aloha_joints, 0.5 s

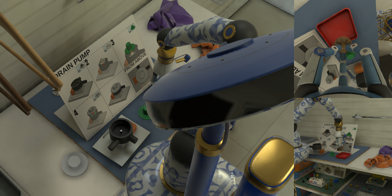R joints 87 45 58 117 -52 49 -123, 365 -267 109, 0 0 -100, -57 82 0, 11, tips 0 -13 146, 12 8 146, -12 7 146. Torso joints 511. Base. Camera -218 530 1355, 38 -46 -80, -75 -66 2
[1.514, 0.783, 1.011, 2.043, -0.909, 0.855, -2.144, 0.08, 0.000, -0.013, 0.146, 0.012, 0.008, 0.146, -0.012, 0.007, 0.146, 0.511, 0.000, 0.000, 0.000]

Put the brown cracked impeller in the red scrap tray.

[1.478, 0.829, 0.929, 1.966, -0.927, 0.842, -2.056, 0.09, 0.000, 0.009, 0.133, -0.014, -0.008, 0.126, 0.014, -0.008, 0.127, 0.511, 0.000, 0.000, 0.000]
